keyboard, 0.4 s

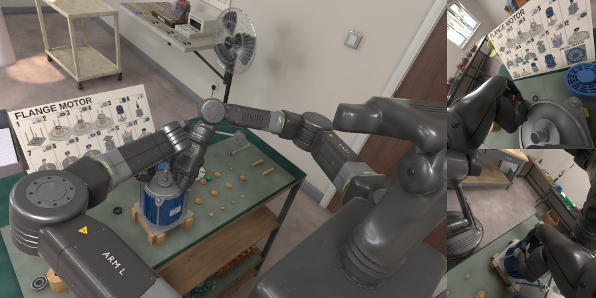R 5 619 582, 0 100 0, -45 0 -89, 0, tips 17 35 106, 19 56 108, 6 44 70, -9 41 61, -21 39 56. L -136 620 589, 1 100 0, 93 0 -36, 0, tips 16 -35 106, 19 -55 107, 7 -45 63, -10 -42 56, -22 -42 51. Base. Camera 1664, 11 62 77, 99 -17 0

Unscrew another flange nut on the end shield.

R> r1 s1 q12 thumb 1 3 -1 index 0 -3 -1 middle 0 0 -2 ring 0 1 -2 little 0 1 -2 L> d1 s2 q12 x1 thumb 1 -1 -1 ring -1 -1 0
